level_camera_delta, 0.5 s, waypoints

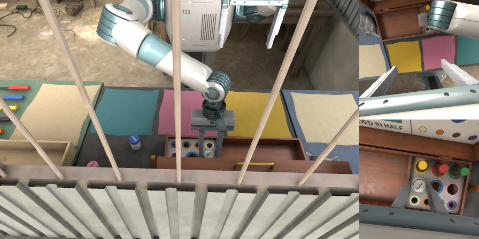R 94 719 448, -1 98 -21, -100 0 4, 43. L 187 410 628, 0 100 0, -100 0 3, 128. Base. Camera 784, -1 77 64, 100 1 0

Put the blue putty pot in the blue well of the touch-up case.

R414472523500500500503 L500500500500500500500 B500500500
